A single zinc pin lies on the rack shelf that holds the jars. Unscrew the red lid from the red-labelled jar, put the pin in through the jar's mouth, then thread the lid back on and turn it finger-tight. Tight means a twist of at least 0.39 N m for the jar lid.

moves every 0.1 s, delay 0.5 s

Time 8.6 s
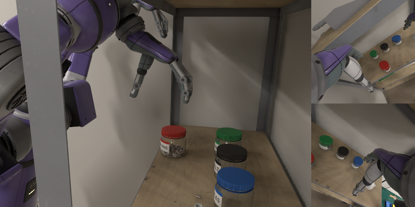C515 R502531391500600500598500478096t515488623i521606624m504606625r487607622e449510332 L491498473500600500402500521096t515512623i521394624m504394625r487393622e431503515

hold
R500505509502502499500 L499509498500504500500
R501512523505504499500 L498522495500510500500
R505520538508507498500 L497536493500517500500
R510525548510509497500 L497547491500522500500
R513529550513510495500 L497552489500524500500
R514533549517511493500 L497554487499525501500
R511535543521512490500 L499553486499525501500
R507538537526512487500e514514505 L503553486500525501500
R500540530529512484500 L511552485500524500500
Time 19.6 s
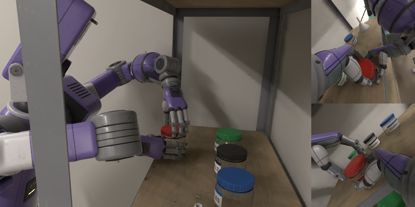C515 R514585451569521570571500430076t516502625i521593626m504594625r487593622e480548372 L513573451500600500473500596074t515498624i521409625m504408625r488410621e461539528

Lt502468496i499519499
Lt502470497i499518499m501511499
Lt501472497i499516499
L500500500500493500500
L500500500500483500500t501473498m500510499
L500500499500471500500t501474498i499515500e492503505
L501500499501460500500t501475498i500514500m500509499
L501500499501455500500t501476499i500513500
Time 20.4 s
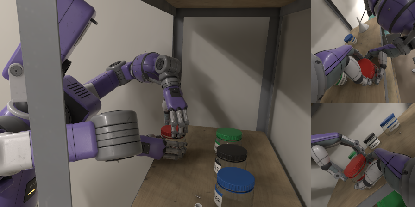C515 R514585451568521570571500430076t515502625i521593626m504594625r487593622e480548372 L513573451500600500473500596071t515496625i521411625m504409625r487413622e461540529

Rt500537496 L501500499500452500500t501477499e500483494
L501500499500450500500
L501500500500449500500
L501500500500451500500t501476499i499514500
L501499500500451501500e516459462
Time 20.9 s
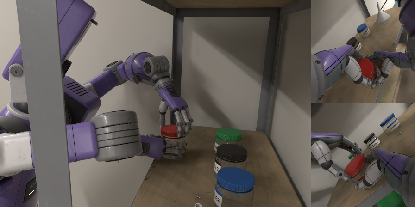C515 R514585452568521570572500430076t515502625i521593626m504594625r487593622e480548372 L513573451500600501425499566071t515496624i522411625m504409625r487413622e458538530

L501500500501451501500t500475499i499515500
L501500501501450501500t500474498m500510500
L501500501501452501500t500471497i499517499m500511499
L500500501500457501500t500469496i499518499m500512499
L500500501500463500500t500468496i499519499r500503500e515494471
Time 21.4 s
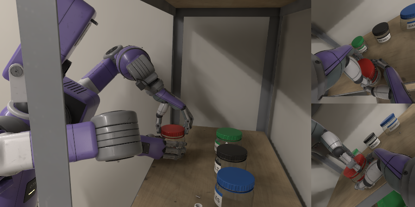C515 R514585452568521570572500430076t514502625i521593626m504594625r487593622e480548372 L514573450500600499402500481072t516496625i522411625m504409625r487413622e463520517

L499499501500471500500t500469497e517505482
L499496500500483501500t500471497i499517499m500511499
L499491500t499473498i499516500
Rt503541494i500477499m500489499r501494500 L499485500t499474498m501510499
L499481499500500500500t498475498i499515500
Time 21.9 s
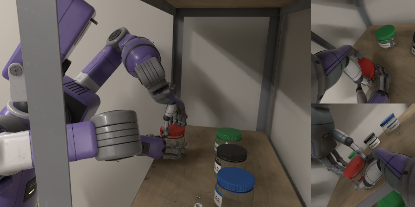C515 R514585452568521570572500430076t514502625i521593626m504594625r487593622e480548372 L515573451501600500447500415071t516496625i522411625m504409625r487413622e470507496

L500485499
Ri499476499m500487499
Lt500474498
Rt502536495i500479499m500489499
Rt502533497i500481500r500495500 L500500500
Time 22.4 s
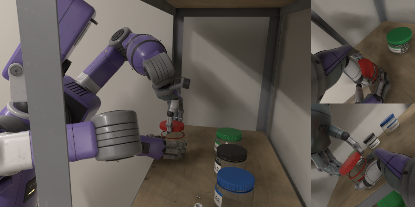C515 R514585451569521570571500430076t515503625i521593626m504594625r487593621e480548372 L515567451500600500461500408071t516496625i521411625m504409625r487414622e471507493

Rt501531497i500482500m501491499
Rt500515500i500492501m500496500r500498500 L498497504500505500500
Rt500501500i499500500m500500501r500500501 L496493509500512500500
Rt500499500i500501500m500501500r500501500 L493490515500520500500e487509531
Rt500499500i500502500m500502500r500502500 L490491520500526500500e482517542
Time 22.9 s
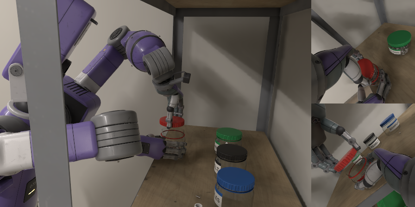C515 R514585451569521570571500430076t515502624i521592625m504593625r487593621e480548372 L515565451500600500461500408071t515496625i521411625m504409625r487414622e471506493

R495498495t500499500i500502500m500502499r500502500 L489491524500531500500e476522548
R486493487t501498500i500503500m500503500r500504500 L488491524500531500500e470522546
R481489481t501492500i500505500m500508500r500508500e499498485 L488491523500532500500
R479488479t500488499i500510499m500510501r500508500e500502481 L488492522500532500500
R481489481t500491499m500508500r500507500e500502482 L489492523500532501500
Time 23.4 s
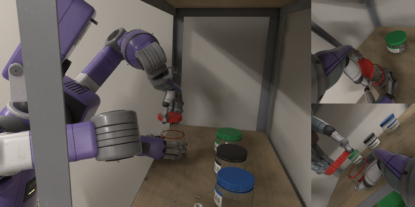C515 R514585451569521570571500430081t515499624i521594625m504595625r487594621e480548372 L512562457500600500437500422071t515496625i521411625m504409625r487414622e465510506

R483491484r500505500e499501487 L490492523501529501500
R488494488e499502492 L490492521501527500500
L491493517501524500500
L493495514500520500500
L495496513500517500500
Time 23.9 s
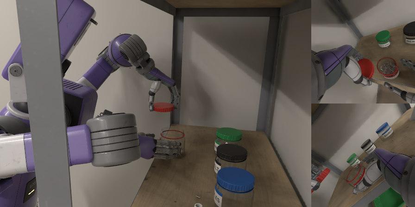C515 R505579442568521570571500430096t515488623i521605624m504606626r487604622e480547364 L506557469500600499404500471071t515496625i521411625m504409625r487414622e451529529

L496497509501512501500
hold
L500500500500501500500
hold
L500500500
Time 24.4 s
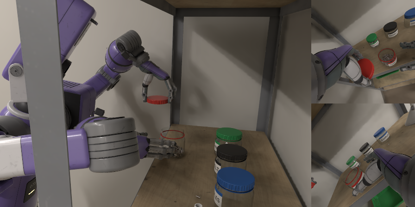C515 R502578439569521570571500430096t515487623i521606624m504607625r487607621e480547362 L501554479501600500401501513071t515496625i521411625m504409625r487414622e446547537

Rm500498500 Lt501474498m500510499r501503499
Ri498500500m500480499r500490502
Ri496500500m501455486r501458495 L500500500
Ri495500500m502444462r502436467
Rm502458456r503447449
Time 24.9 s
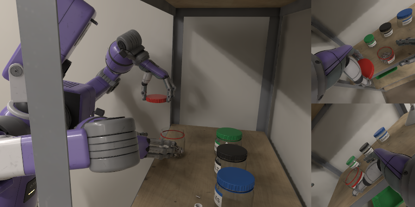C515 R502578439569521570571500430096t515487623i521606624m504607625r487607621e480547362 L501554480500600500402500518071t515496625i521411625m504409625r487414622e446549537

Rm502482468r502475455
Rm501496486
Rm500499494r500499493
Rt500501500i500499500m500500495r500501495
R501500496498504503500t500506501i500494501
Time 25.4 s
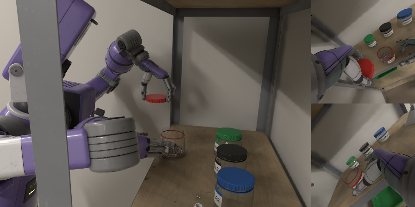C515 R502578439569521570571500430074t515487623i516605624m505548592r489543592e480547362 L501553480500600500402500518071t516496625i521411625m504409625r488414621e446549537

R504500489494510507500t500512502i500489501e501506501
R507501483491515511500t500514501i500491500e499496505
R509502478489520515500t500513496e495473510
R510501477489522518500t500511491i500493490e492463511
R511502476489523520500t500512484i499490485e492470509
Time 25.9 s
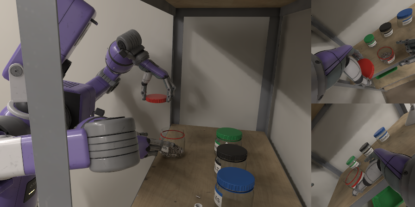C515 R502578438570523568570500428067t515489623i516600626m506544575r490540567e480547362 L501553479500600500402500518071t516496625i521411625m504409625r488414621e446549537

R511502475491523521500t500510486i500489483e493480505 Le499499500
R513502474493523522500t501512491i501490490e494484503
R513503474496523522500t501511496i502490496e496490501
R513501473497524522500t501509498i501490499e496490501
R514503473499523523500t501509499i501492500e497493500
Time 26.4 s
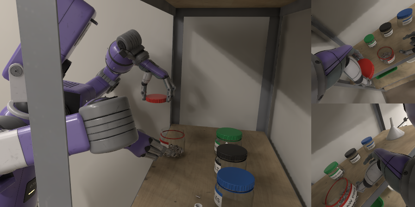C515 R508580426577554533540500408038t516510616i515583618m506544574r490540566e477537366 L501553480500600500402500518071t516496625i521411625m504409625r488414621e446549537

R515504473501523523500e498496500
R514504473503522521500i501496500e499497502
R513504475504521519500t500496500i501496499r500500499e498496503
R512503477505519517500t500503497i502489495m500500497r500500497e499498504
R510502480505516514500t500501500i500499500m500500501r500500499e500500504
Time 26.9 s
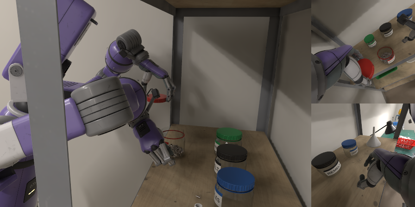C515 R514583410554584499497501400015t517526606i517568608m506544574r490540566e475530367 L501554480500600500402500518071t516496625i521411625m504409625r488414621e446548537

R509503481505514512500i499501501m500500501r500500501e501501505
R508502484505511510500i499505503e500500505
R505502490504508506500e500500504
R502500496i500501500
hold
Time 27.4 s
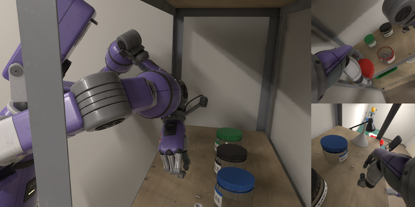C515 R520585397520598492460500408006t517530605i519559605m506544572r490540564e475530368 L501553479500600500402500518071t516496625i521411625m504409625r488414621e446548537

hold
R501502499499500500500
R506509497499504501500
R511518495500508500500
R511521495500507500500
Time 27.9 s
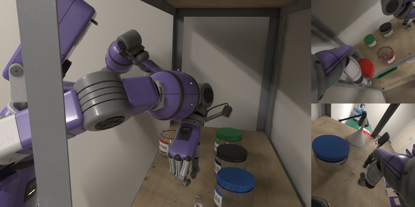C515 R521586392509599495449501414009t517530606i518563608m506544574r490540566e475529370 L501553479500600500402500518071t516496625i521411625m504409625r488414621e446548537

R508520496500505500500
R503516498e505514499 Le500500500
R501511500e503511496
R500506500
hold
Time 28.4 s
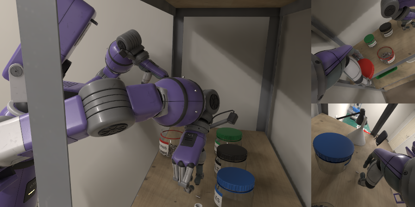C515 R525592391508599494442500418009t517530606i518563608m506544574r490540566e477535372 L501554479500600500402500518071t516496625i521411625m504409625r488414621e446548537

Rt500500501
hold
Rt500502501i500498501
Rt500504501i500496501
hold
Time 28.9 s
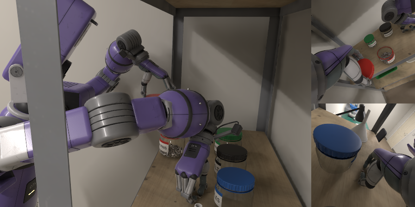C515 R526596390508599494441500420008t518530606i518563607m506544574r490540566e478539371 L501553480500600500402500518071t516496625i521411625m504409625r488414621e446549537

Rt500504500i500495500
Ri501495500
hold
Rt500502501i501496501
Rt500502501i500496501
Rt500502501i500496501
Rt500503500i500497500
Rt500499500i500499500
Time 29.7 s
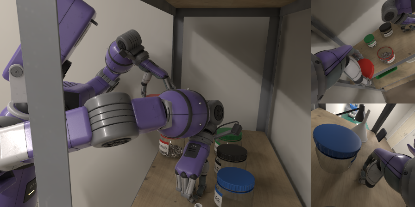C515 R526596390508599494441500420000t518535606i519557607m506544574r490540566e478539371 L501553480500600500402500518071t516496625i521411625m504409625r488414621e446549537

Rt500501499i500498499m500500498r500500498
Rt500502499m500500497r500500497
Rt500503499i500497499m500500497
Rm500500497r500500497
Rm500500497r500500497
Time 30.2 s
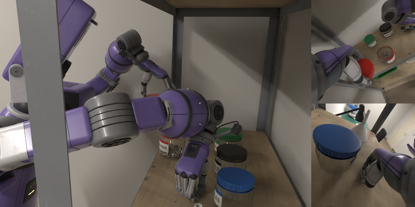C515 R526596390508599494441500420000t518537606i519553607m506544574r490540566e478539371 L501553479500600500402500518071t516496625i521411625m504409625r488414621e446549537

hold
Rm500500497r500500497
R501499501
R501495501m500500497r500501498 Lt499475498m501510499r500503501
R500492500m500500497e498492503
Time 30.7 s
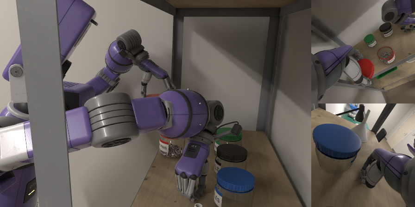C515 R526596390508599494441500420000t517537605i519553607m507544570r490540562e478539371 L501553479500600500402500518071t516496625i521411625m504409625r488414621e446549537

R500490500t500502499i500498499m500500499r500502499e497490504
R500490500m500500501r500501501e497492504
R500491500m500500502e497492503
R500484500e495487505 Le499499500
R500479500e493484508
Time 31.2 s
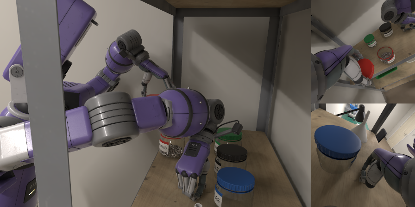C515 R526595390508599494441500420000t517537606i519552607m507544566r490541559e478538372 L501553479500600500402500518072t515497624i521411626m504409625r488414622e446548537

R499486500e495490505
hold
hold
hold
R500500500 Lt501475498i498514499m500509499r500502500
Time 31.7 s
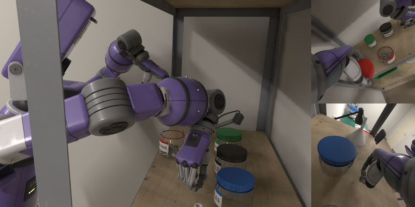C515 R526587390508599494441500420000t517537606i519552607m507544567r490542559e476532375 L501554479500600500402500518072t515497624i521411626m504409625r487414622e446548537

R500499502500499500500
R498498509500490500500e499497499
R497496518500479501500e498496497
R495493525501471501500e500496496 Lt501477499i499512500
R494491530501466501500e499497493 Lt501478499m501508500
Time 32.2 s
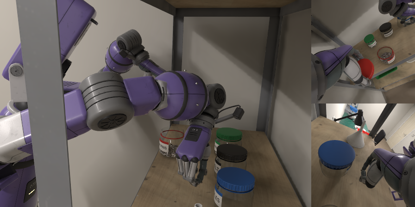C515 R526585390508599494441500420000t517537606i519552607m507544567r490542560e475531375 L501553479500600500402500518072t515497624i521411625m504409625r487414622e446548537

R494492530500465502500e500501494 Lt500479499r501501500
R495491531500464502500t501502499e500500497 Li500511500
R495491532500464501500t501503499i501497499
R494491532500464501500m500500499r500500499
R494492532500465502500i501496498
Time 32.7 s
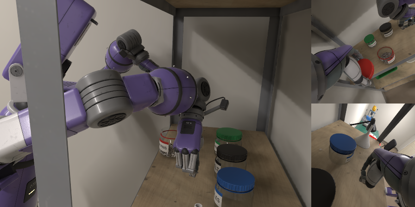C515 R524583401509600498477500403000t517537606i519552607m507544567r490542560e474529373 L501553480500600500402500518072t516497624i520411625m504409625r487414622e446548537

R495491532500464502500i500497498m500501498
R495491532500464501500t501504498i500496498r500500499
R494491531500464501500
R494491532499464501500
R495492532499465501500
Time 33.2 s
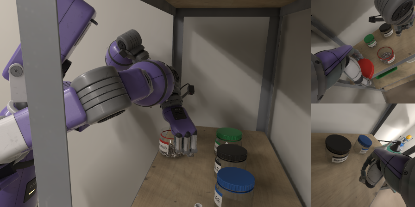C515 R521578418505600502544499410000t518537606i520552608m507544566r490542559e473526373 L501553479500600500402500518072t515497624i521411625m504409625r488413622e446548537

R495492531499466501500
R495492529499467501500
R495493526500469500500e500499498
R496496522500474500500e499498498
R497502518500479500500
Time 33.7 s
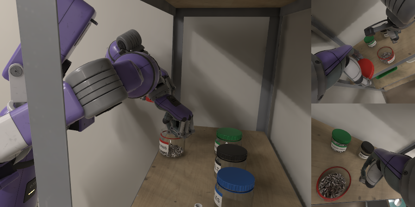C515 R517573436501600502591500457000t518537606i519552608m507545565r490542558e472524373 L501553479500600500402500518072t515497624i521411625m504409625r488413622e446548537

R497510514500484500500
R499515508500492500500i501497498
R500516503t500503499i500498499m500499501
R500510500m500499502r500500501
Rr500500502
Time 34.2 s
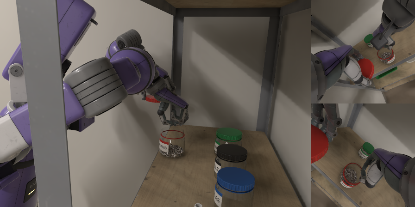C515 R515571449500600500600500509000t518537606i519552608m507545565r490542558e472524372 L501553479500600500402500518072t515497624i521411625m504409625r488413622e446548537

Rm500500502
hold
Rt500502499
Rt500501500i500499500m500500499
Rt500499500i500501500
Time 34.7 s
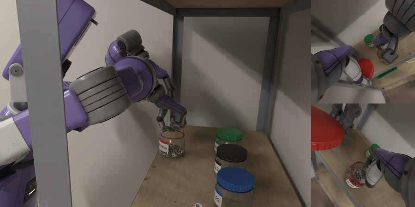C515 R514576451500600500599500516000t518537606i519552608m507544566r490542559e473527372 L501553479500600500402500518072t515497624i521411625m504409625r488413622e446548537

Rt500498500i500502500
Rt500497500i500503500
Rt500494500i499509500m500500502r500499502
Rt500490500i498513499m500500505r500499504
Rt500492500m499500506r500499505
Rt500496501m499500505
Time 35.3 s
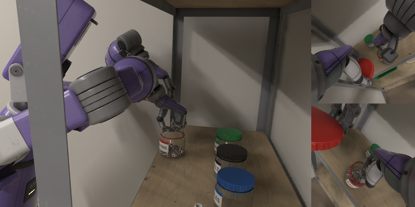C515 R514576451500600500599500516000t517537607i519552608m507544567r490542560e473527372 L501553479500600500402500518072t515497624i521411625m504409625r488413622e446548537

R500501500t500499500
Rm500500502r500500501
Ri500500501
hold
hold
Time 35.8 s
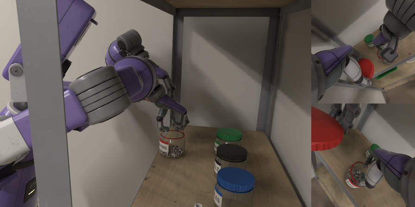C515 R514576451500600500599500516012t517527606i517566607m506544572r490541564e473527372 L501553479500600500402500518072t515497624i521411625m504409625r488413622e446548537

R500499500
R499491499502501501500t500500501
R498483498505503501500
R496486494513509501500
R494496490522515501500
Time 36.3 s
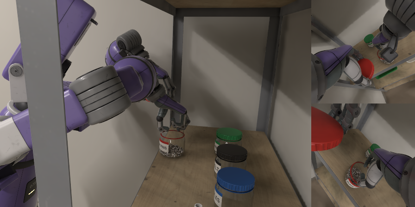C515 R514576451500600500599500516013t517527606i517567608m506544574r490541566e473527372 L501553479500600500402500518072t515497624i521411625m504409625r488413622e446548537

R492503488527518500500
R491506488529519498500
R489508488529520496500
R489509488528520495500
R488509489528520492500
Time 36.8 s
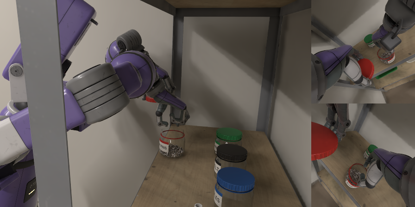C515 R513571450499599514600500506013t517527607i517567608m506544574r490541566e473527364 L501553480500600500402500518072t515497624i521411625m504409625r488413622e446548537

R488510490528521490500
R489509492526520489500
R490508493524519487500
R490508494521517487500
R491508495518515487500e509512526
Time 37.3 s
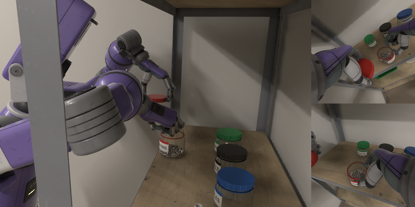C515 R508574445520578560595499470013t517527607i517567608m506544574r490541566e474536348 L501553479500600500402500518072t515497624i521411625m504409625r488413622e446548537

R493506496514513488500e506499530
R495504497511511490500e504497529
R497503499507507494500e503500519
hold
hold
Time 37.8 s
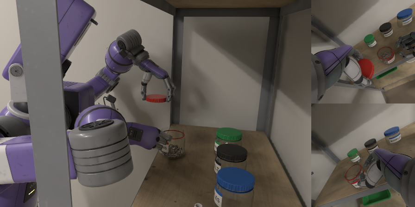C515 R504577441556538574580500440013t517527607i517567608m506544574r490541566e479548354 L501553479500600500402500518072t515497624i521411625m504409625r488413622e446548537

hold
hold
hold
Rt500498504i499504506m500500505r500499501
Rt501488513i499515514m499502519r500498514
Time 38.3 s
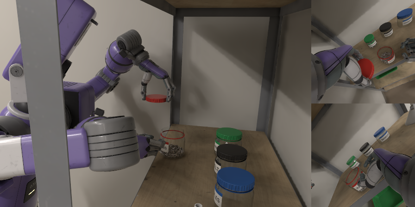C515 R502578439569520570571500430013t517527607i517567608m506544574r490541566e480547362 L501553480500600500402500518072t515497624i521411625m504409625r488413622e446548537

Rt500474517i502529516m498522542r499507538
Rt499467512i503533509m498555545r497544553
Rt499474504i504520502m499554530r498561542
Rt498486499i503508499m500537509r499552518
Rt498494499i502502500m500518500r500530500
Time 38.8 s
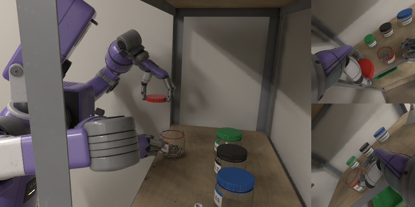C515 R502578439569521570571500430015t517526609i517570612m506543577r490540566e480547362 L501553479500600500402500518072t515497624i521411625m504409625r488413622e446548537

Rr500514497
hold
Rt500499500
hold
hold
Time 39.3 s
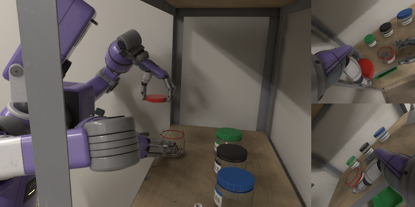C515 R502578439569521570571500430095t516490624i520602625m504599626r488597624e480547362 L501553479500600500402500518072t515497624i521411625m504409625r488413622e446548537

hold
hold
hold
hold
hold
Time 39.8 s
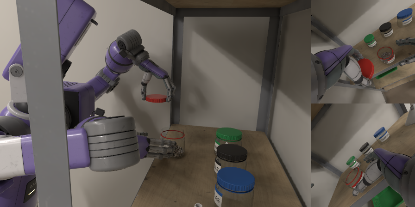C515 R502578439569521570571500430096t515487623i521606624m504606626r488607621e480547362 L501553479500600500402500518072t515497624i521411625m504409625r488413622e446548537

hold
hold
hold
hold
hold
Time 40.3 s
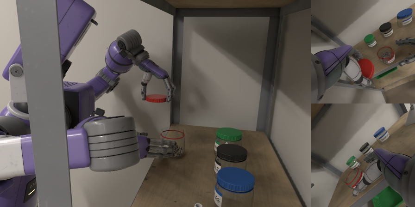C515 R502578439569521570571500430096t515487623i521606624m504606626r488607621e480547362 L501553479500600500402500518072t515497624i521411625m504409625r488413622e446548537

hold
hold
hold
hold
hold
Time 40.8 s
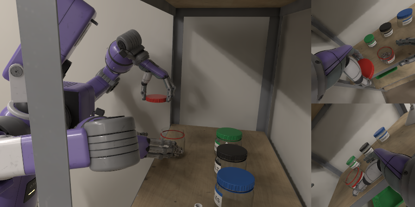C515 R502578439569521570571500430096t515487623i521606624m504606626r488607621e480547362 L501553479500600500402500518072t515497624i521411625m504409625r488413622e446548537

hold
hold
hold
hold
hold
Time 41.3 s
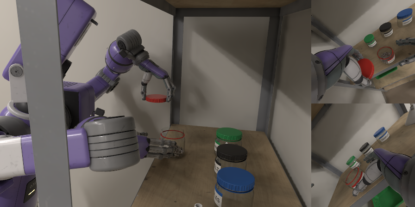C515 R502578439569521570571500430096t515487623i521606624m504606626r488607621e480547362 L501553479500600500402500518072t515497624i521411625m504409625r488413622e446548537

hold
hold
hold
hold
hold
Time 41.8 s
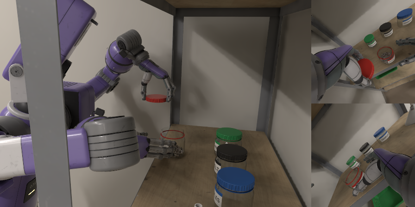C515 R502578439569521570571500430096t515487623i521606624m504606626r488607621e480547362 L501553479500600500402500518072t515497624i521411625m504409625r488413622e446548537

hold
hold
hold
hold
hold
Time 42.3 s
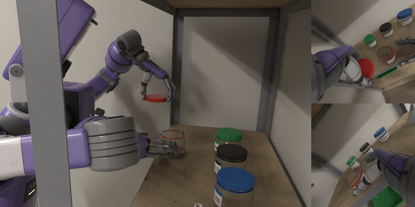C515 R502578439569521570571500430096t515487623i521606624m504606626r488607621e480547362 L501553479500600500402500518072t515497624i521411625m504409625r488413622e446548537

hold
hold
hold
hold
hold
